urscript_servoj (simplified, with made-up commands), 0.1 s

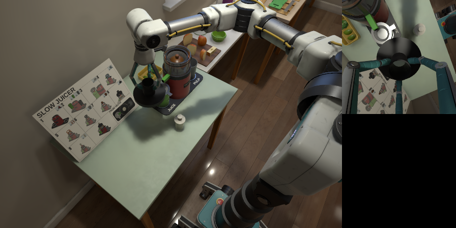R joints 82 27 -84 96 83 -93 -57, 604 -61 273, 0 0 -100, -57 82 0, 47, tips 0 -28 198, 26 15 199, -26 16 199. Torso joints 467. Base. Camera 105 367 990, 37 -43 -82, -76 -65 0
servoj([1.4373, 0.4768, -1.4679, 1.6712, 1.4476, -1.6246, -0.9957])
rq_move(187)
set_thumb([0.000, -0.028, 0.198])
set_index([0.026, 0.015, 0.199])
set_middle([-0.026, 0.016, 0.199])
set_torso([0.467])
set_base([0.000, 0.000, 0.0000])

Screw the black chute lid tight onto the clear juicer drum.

servoj([1.5014, 0.5695, -1.4153, 1.6806, 1.5199, -1.6998, -1.0781])
rq_move(209)
set_thumb([0.000, -0.002, 0.190])
set_index([-0.012, -0.006, 0.184])
set_middle([0.012, -0.006, 0.184])
set_base([0.000, 0.000, 0.0001])
